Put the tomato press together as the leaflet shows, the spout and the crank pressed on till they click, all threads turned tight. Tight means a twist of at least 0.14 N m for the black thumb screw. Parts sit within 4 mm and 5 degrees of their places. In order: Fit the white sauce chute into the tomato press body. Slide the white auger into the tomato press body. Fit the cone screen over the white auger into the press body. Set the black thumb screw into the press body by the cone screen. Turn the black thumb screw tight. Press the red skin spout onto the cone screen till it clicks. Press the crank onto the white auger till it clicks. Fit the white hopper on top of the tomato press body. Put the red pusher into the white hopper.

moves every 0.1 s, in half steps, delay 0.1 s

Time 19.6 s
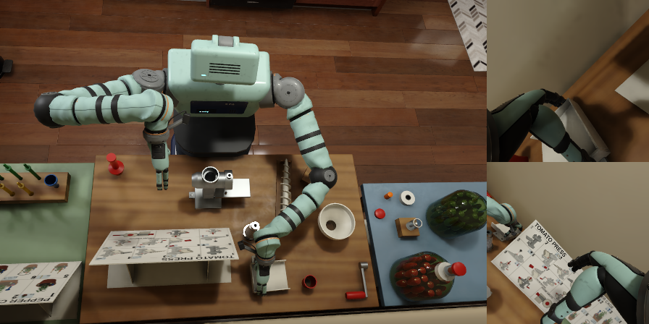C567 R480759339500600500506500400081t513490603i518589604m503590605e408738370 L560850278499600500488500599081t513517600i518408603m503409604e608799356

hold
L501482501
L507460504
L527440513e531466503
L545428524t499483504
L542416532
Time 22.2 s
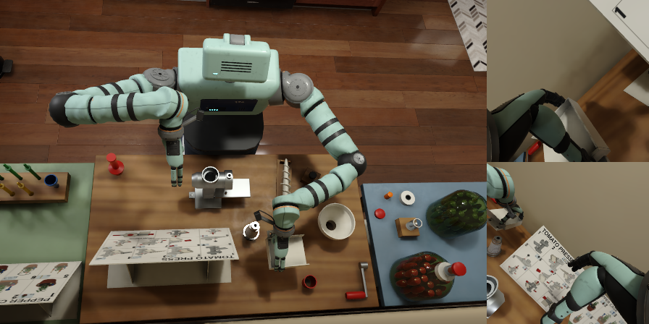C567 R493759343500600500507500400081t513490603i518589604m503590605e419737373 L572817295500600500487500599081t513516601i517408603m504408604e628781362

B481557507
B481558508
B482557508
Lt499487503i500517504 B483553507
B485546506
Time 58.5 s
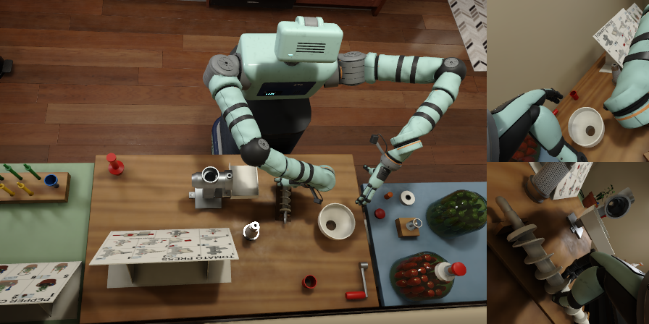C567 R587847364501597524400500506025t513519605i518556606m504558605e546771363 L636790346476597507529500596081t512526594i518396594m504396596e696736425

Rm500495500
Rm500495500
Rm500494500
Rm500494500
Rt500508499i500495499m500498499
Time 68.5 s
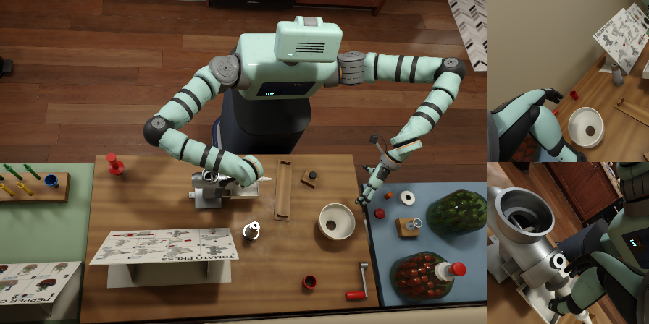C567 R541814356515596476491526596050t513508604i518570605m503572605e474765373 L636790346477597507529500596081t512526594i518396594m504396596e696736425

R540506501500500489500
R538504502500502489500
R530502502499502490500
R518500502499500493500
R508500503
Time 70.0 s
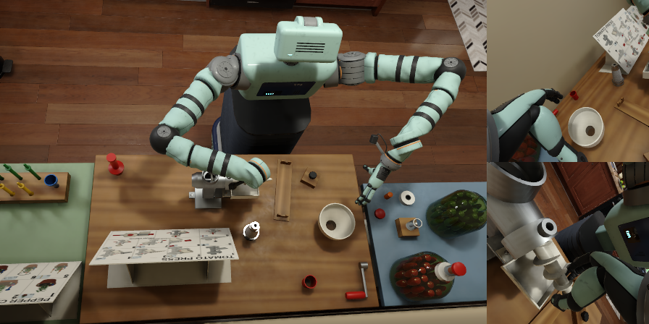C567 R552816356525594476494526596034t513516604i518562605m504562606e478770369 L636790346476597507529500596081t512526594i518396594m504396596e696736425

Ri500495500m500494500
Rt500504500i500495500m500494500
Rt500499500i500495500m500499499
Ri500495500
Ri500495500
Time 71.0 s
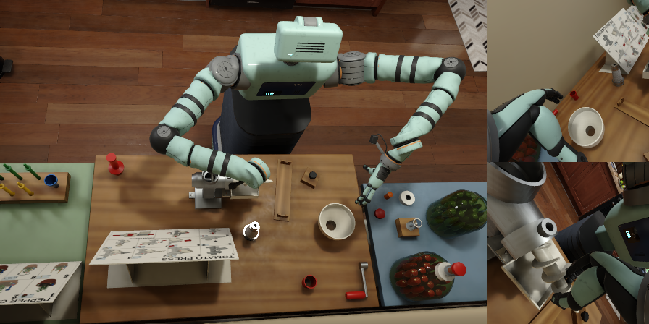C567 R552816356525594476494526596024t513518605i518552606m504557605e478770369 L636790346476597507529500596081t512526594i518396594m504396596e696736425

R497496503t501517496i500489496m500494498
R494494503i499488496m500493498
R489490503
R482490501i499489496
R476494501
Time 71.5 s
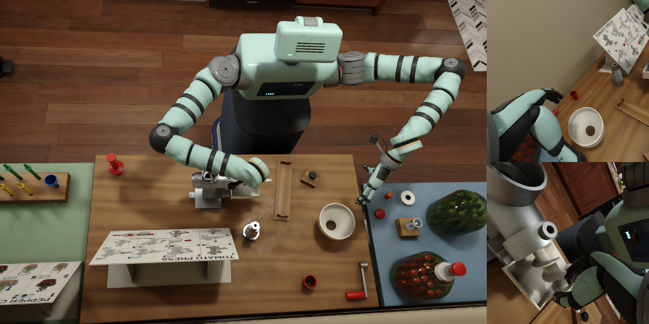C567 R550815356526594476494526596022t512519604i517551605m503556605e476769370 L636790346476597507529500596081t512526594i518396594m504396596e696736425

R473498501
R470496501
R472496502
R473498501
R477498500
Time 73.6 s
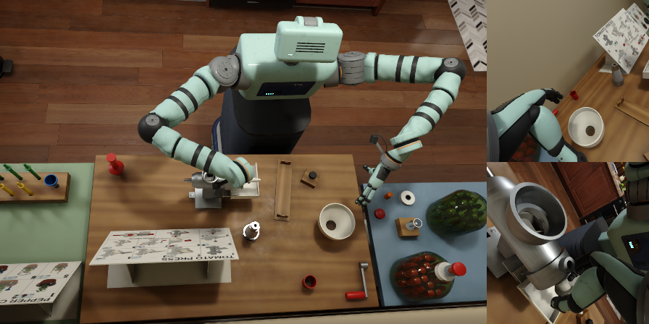C567 R540815355525594476494526596043t512511605i517567605m503565606e469767376 L636790346476597507529500596081t512526594i518396594m504396596e696736425

Rt501500500i500500501
Ri500496501
R497484506 L489500500t500495503i500505504m500505504
R490460513i500498500 L468506492499504499500t500489507i500511508m500511508
R493440515 L444512485499508496500t500488507i500512508m500512508
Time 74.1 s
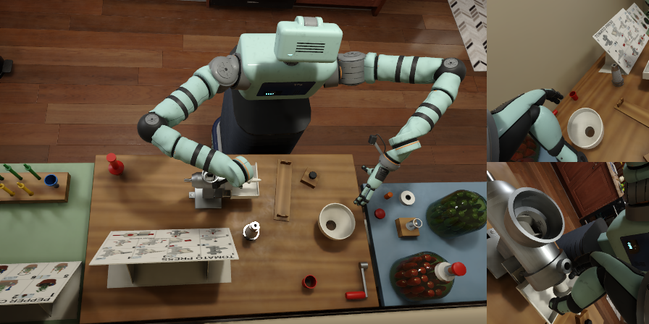C567 R539811356525594476494526596047t513510604i518569605m503569606e468766377 L633791345477597507530500595081t512522597i518400598m504400599e694735422

R507430516 L421518476497512494500i500514507m500513506
R510430510 L409522471496514493500i500515504m500513502e434474422
R499436501 L403524468494514494500t500497501i500512502m500513501
R490450498 L400524468494514494500t500495502i500508501m500512500
R492470500 L400524471494514494500t500490502i500507500m500506500
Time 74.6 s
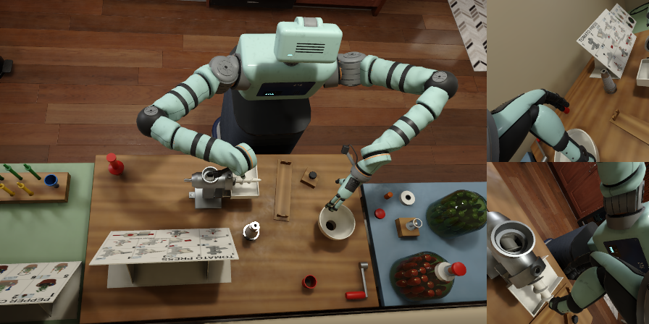C567 R539794357525594476494526596047t513510605i518569605m503569606e469758378 L609798336484599507542500591079t512511602i518419605m504420605e676729402

R493484501 L400526471493514493500t500490502i500506500m499505500
R496490501 L402526470493514493500e408508436
R499494501 L402526470494516494500t500494500m500503500e408516442
R499494501 L402526470494516494500t500495500
L404528470494514494500t500495500
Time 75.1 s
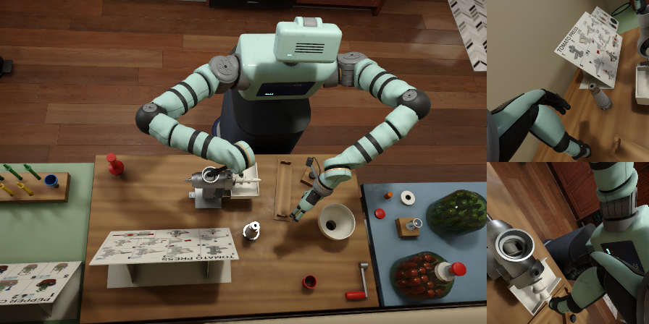C567 R537792357525594476494526596047t513510605i518569605m503569606e468757379 L581806327492600505555500584062t513499604i518425605m504425605e652732386

R500496503 L404530470493514493500t500495500i500504500m500502500
L409528471493514493500t500498500i500500501m500500501
L420526474494512494500
L437524480496510496500i500498500m500499500
L456520486496506499500
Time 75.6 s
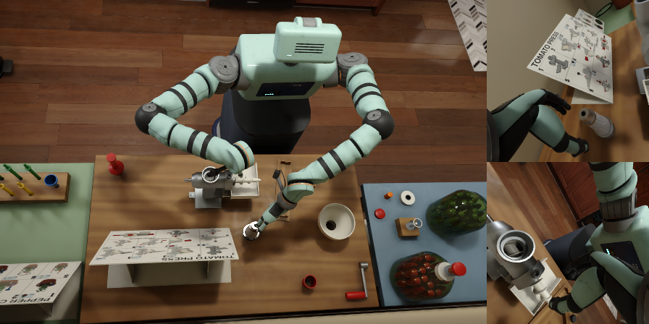C567 R537791357526594476494526596047t513510605i518569605m503569606e468757379 L559814320499600502564499577058t513496604i518425606m504425606e634743377

L476512492497504500500
L490504498
L497502500497502500500
L499502501
L499500501
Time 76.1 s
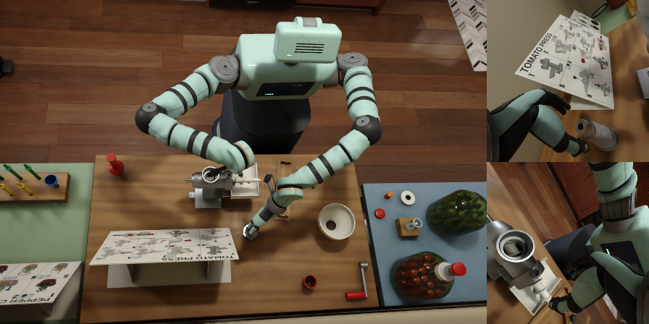C567 R537791357526594476494526596047t513510605i518569605m503569606e468757379 L554817318500600500567500575058t513496604i518425605m504425605e627749375

L499500501
hold
hold
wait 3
R504496501 L504496504
L506496503
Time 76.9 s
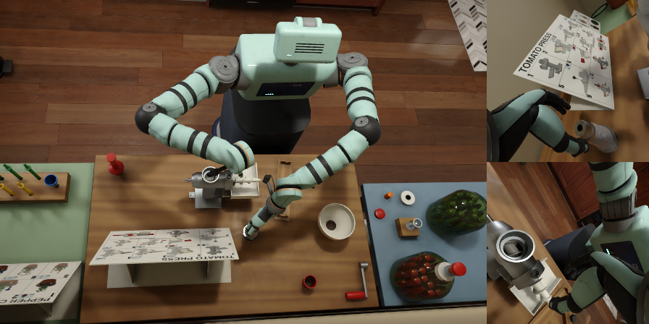C567 R537791357526594476494526596047t513510605i518569605m503569606e468757379 L553818318500600500566500575058t513496604i518425605m504425605e627749375

hold
hold
R501498504
L501500504
L501516504e490508498
L503532503
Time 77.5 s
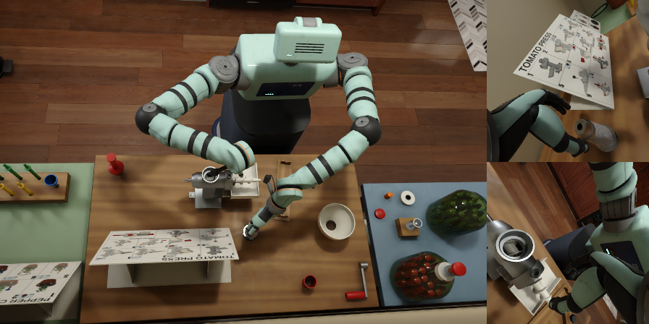C567 R537791357526594476494526596047t513510605i518569605m503569606e469757379 L554820318500600500566500575058t513496604i518425605m504425605e626749375

L504544501
L503552503
L503546503
R503496503 L503534503
L503524503
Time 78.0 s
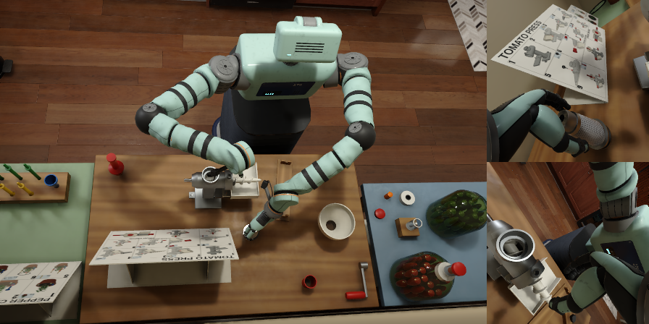C567 R537792357526594476494526596047t513510605i518569605m503569606e469757379 L554831317500600500566500575058t513496604i518425605m504425605e625755374

L501516504
L501506504
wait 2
Lt500495500i500506500m500505500
hold
Lt500495500m500505500
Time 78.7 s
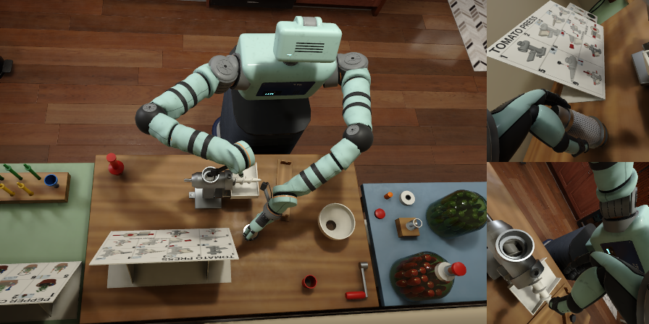C567 R537791357526594476494526596047t513510605i518569605m503569606e469757379 L554835318500600500566500575054t513494604i518428605m504427605e624758373

Lt500495500i500505500m500505500
Lt500495500i500505500m500505500
Li500505500m500505500
Lt500496500i500505500m500505500
Lt500496500i500505500m500505500
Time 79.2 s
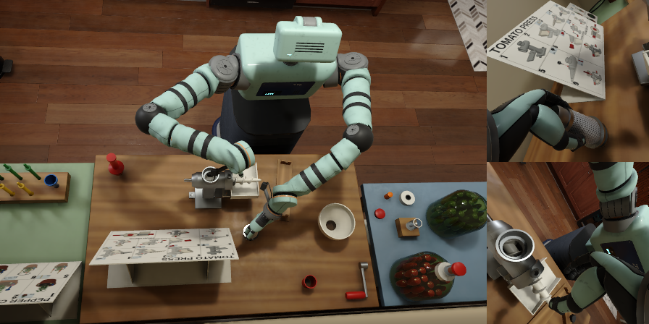C567 R537791357526594476494526596047t513510605i518569605m503569606e469757379 L554835318500600500566500575040t513487604i518435605m504435605e624758373

Lt500496500i500505500m500505500
Lt500496500i500499500m500505500
Lt500501500i500499500m500505500
Lt500494499i500505499m500502499
Lt501481496i500514497m500505498
Lt501479495i500514497m500505498
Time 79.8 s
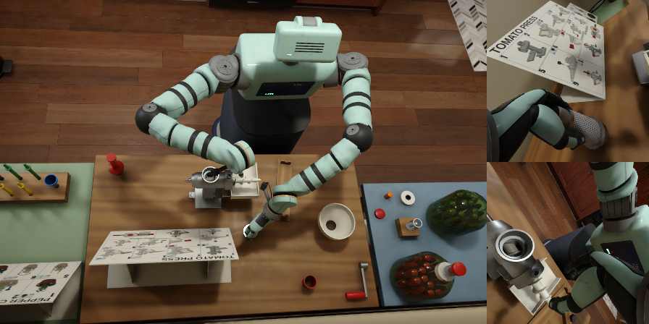C567 R537791357526594476494526596047t513510605i518569605m503569606e469757379 L554835318500600500566500575033t513485604i518439605m504440605e624758373

Lt502478495i499514497m500507498
Lt502477494
Li499515496
hold
hold
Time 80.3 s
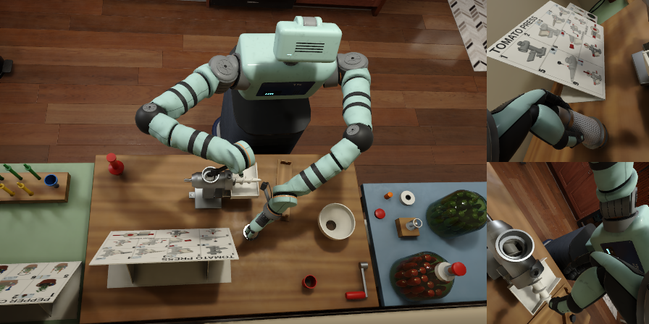C567 R537791357526594476494526596047t513510605i518569605m503569606e469757379 L554835318500600500566500575031t512483604i518440605m503440605e624757373

L503482503500500503500
L506466503500500506500
L514454506501498516500
L524450508502496528500t503476493i499516496m500508497
L538454508502496534500t503473492i499518495m501509497e572486503
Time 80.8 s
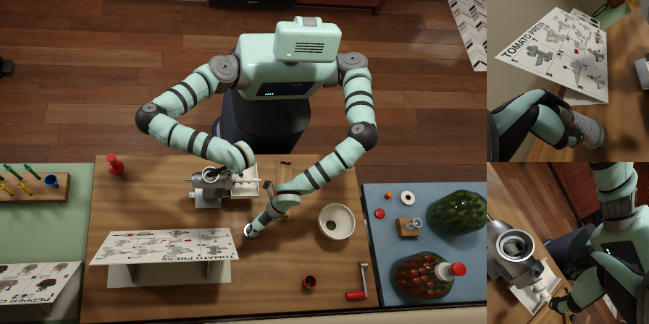C567 R537791357526594476494526596047t513510605i518569605m503569606e469757379 L555829318494600501566504575031t512483604i518440605m503440605e628754374

L548460509504496535500t504470489i499520493m501510496e578492506
L554468510504496535500t504468488i498521493m501511496e585506507
L556474512502494537500e590520510
L558478517502494537500e594530515
L556478524504496535500e593544519
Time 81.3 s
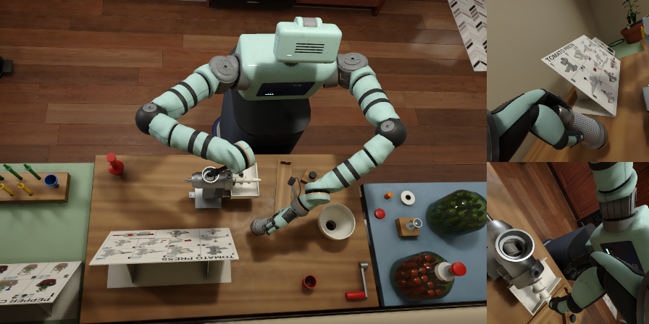C567 R537791357526594476494526596047t513510605i518569605m503569606e468757379 L568818319458591501556525579030t513483604i517440605m504440605e655753377

L552484534504496535500e586542520
L544482540502496537500
L536484549504496535500e570540530
L529488556504496535500e566546531
L523488558502496537500e557546531
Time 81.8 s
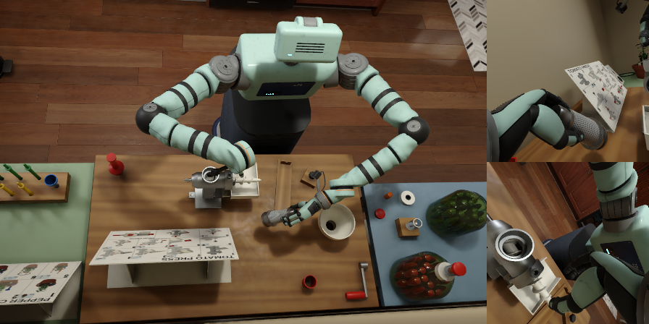C567 R538791357526594476494526596047t513510605i518569605m503569606e468757379 L580813328430571501542540582030t513483604i517440605m503440605e676761385

L517490561504496535500e548544529
L514494561504496535500e539544526
L512494561502496537500
L513496560502498537500
L514498558504498535500
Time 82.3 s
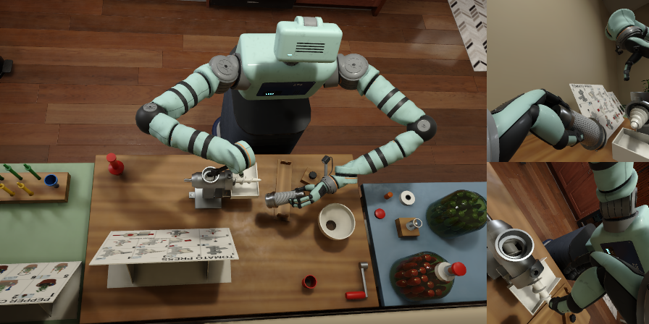C567 R538791357526594476494526596047t513510605i518569605m503569606e469757379 L585811343410544498522549584030t513483604i517440605m503440605e688773394

L519506557504496535500
L517512553502496537500
L503518541502498534500t502469488i500521493
L487520529502498528500
L478512515502498523500
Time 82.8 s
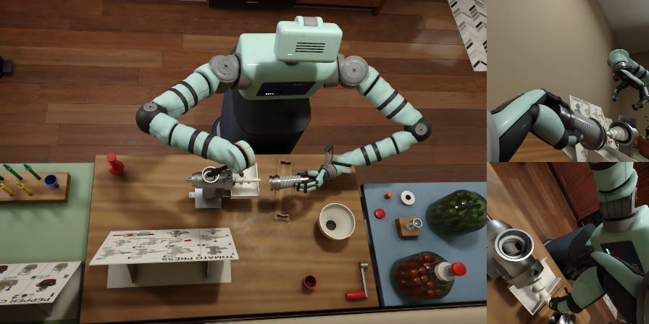C567 R538791357525594476494526596047t513510605i518569605m503569606e469757379 L588813356401515496504551586030t513483604i517440605m503440605e692786399

L479504507501498516500
L486500503500500508500
L491498503
L496496501500500503500
hold
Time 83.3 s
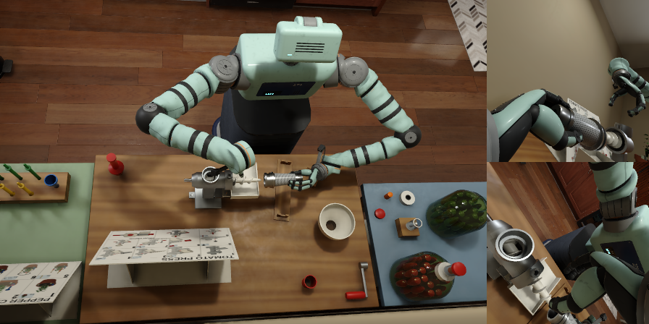C567 R538791357526594476494526596047t513510605i518569605m503569606e469757379 L584815358400502495497550586030t511483604i519440605m504440605e688795398

L499496501
L497496503t505469489
L497498503500500503500
L497498503
hold
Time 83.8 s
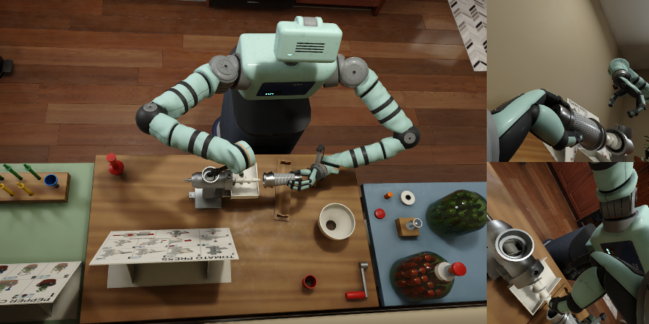C567 R538791357525594476494526596047t513510605i518569605m503569606e469757379 L583815357400500495496550586030t512483604i519440605m504440605e688796397

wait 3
L499496501
hold
L499498501
hold
hold
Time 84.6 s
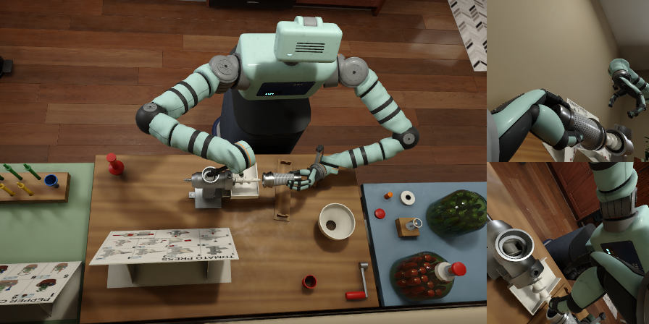C567 R538791357525594476494526596047t513510605i518569605m503569606e469757379 L583815357400500495495550586030t512483604i519440605m504440605e687797397

hold
L494500500500500508500
L487504498500502514500
L469504499500504514500
L452502499498504513500
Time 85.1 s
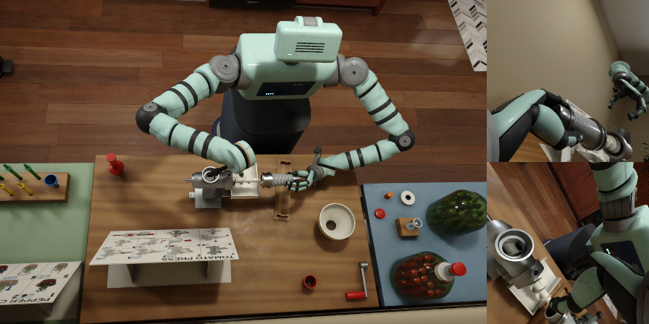C567 R538791357525594476494526596047t513510605i518569605m503569606e469757379 L579816357400492496493550586030t512483604i519440605m504440605e683802395

L438502499
L500496500500500500500
hold
hold
hold
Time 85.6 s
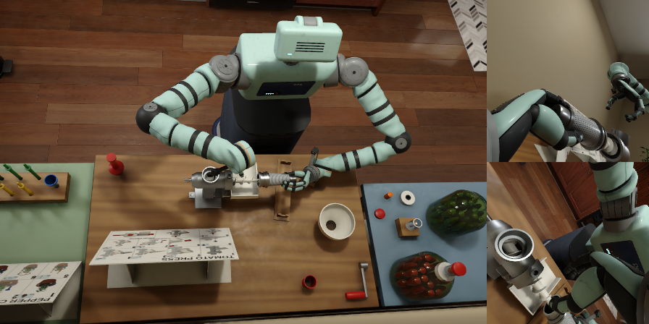C567 R538791357525594476494526596047t513510605i518569605m503569606e469757379 L578815357400491497493550586030t512483604i519440605m504440605e682802395

hold
L500500503500500503500t505469489
L493502501499502504500
L500498500500500500500
hold
L500498500
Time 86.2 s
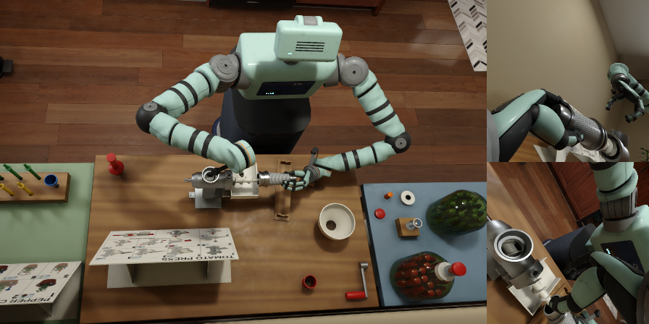C567 R538791357525594476494526596047t513510605i518569605m503569606e469757379 L578815357401490497492550586030t514483604i519440605m504440605e682803395

hold
hold
hold
L501502501
L497506500500502503500
L470508498
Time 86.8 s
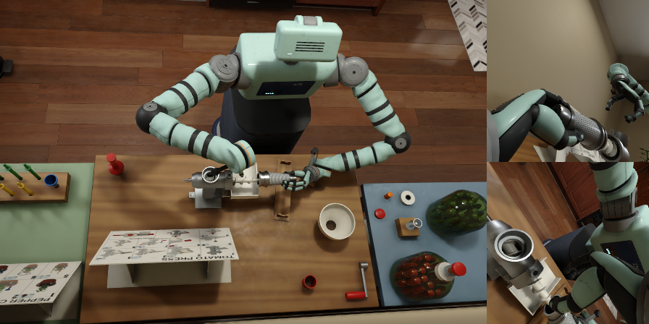C567 R538791358526594476494526596047t513510605i518569605m503569606e469757379 L578815357401490497492551586030t514483604i519440605m504440605e682803395

L500500497500500500500
hold
hold
L500500497
hold
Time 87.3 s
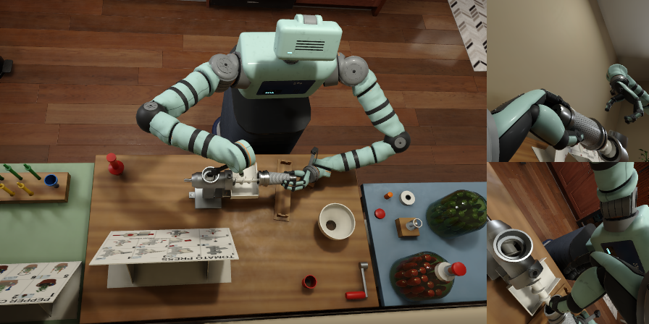C567 R538791358525594476494526596047t513510605i518569605m503569606e469757378 L578814357401489497492551586030t514483604i519440605m504440605e682803395

L501500499
L504506499
L506512497
L483516494
L501500496501500501500
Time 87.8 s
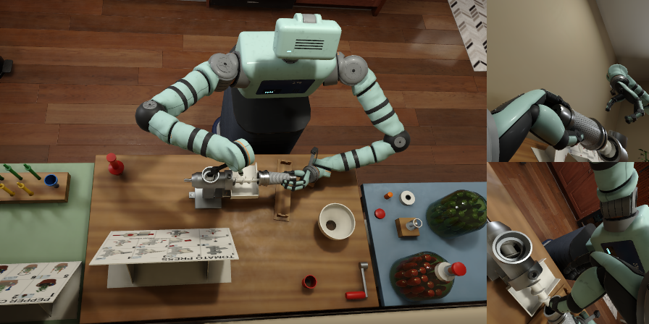C567 R537791358526594476494526596047t513510605i518569605m503569606e469757378 L578814357401489498492552585030t514483604i519440605m504440605e682803395

hold
hold
hold
hold
L501496499
L504490501500500500500
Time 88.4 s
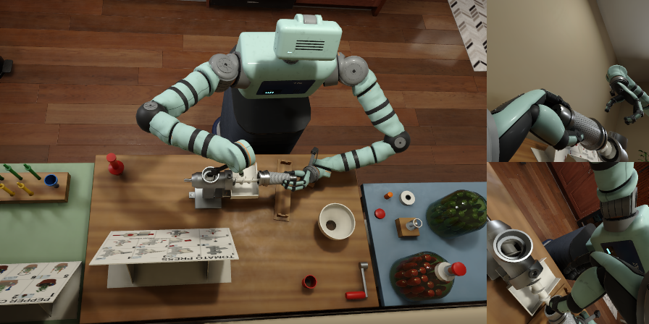C567 R538791358525594476494526596047t513510605i518569605m503569606e469757378 L578814357401489498492551585030t514483604i519440605m504440605e682803395

L506482503
L507480507
hold
hold
L500498503
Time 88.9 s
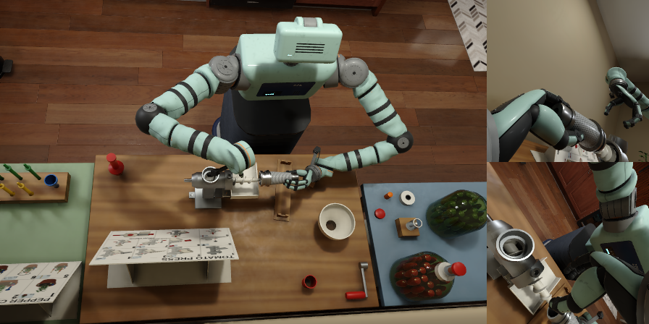C567 R538791357526594476494526596047t513510605i518569605m503569606e468757379 L579811357401489498492552585030t514483604i519440605m504441605e684801395

hold
hold
Lt502469489m501510497
L500496503
hold
